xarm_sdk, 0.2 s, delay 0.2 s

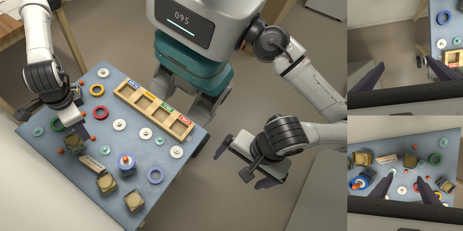R 523 -94 145, -1 0 -100, -27 -96 0, 72. L 340 370 183, 0 0 -100, 1 -100 0, 128. Base. Camera 608 272 800, -42 -22 -88, -60 79 9
right.set_servo_cartesian([522.6, -93.8, 145.1, 179.8, 0.3, -15.7])
right.set_gripper_position(479)
left.set_servo_cartesian([340.5, 369.8, 183.5, 180.0, -0.2, 0.3])
left.set_gripper_position(850)
base.move(0.0, 0.0, 0.0)

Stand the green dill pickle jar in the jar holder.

right.set_servo_cartesian([558.8, -117.8, 113.3, 180.0, 0.2, -21.2])
left.set_servo_cartesian([340.5, 369.9, 183.4, 180.0, -0.1, 0.3])
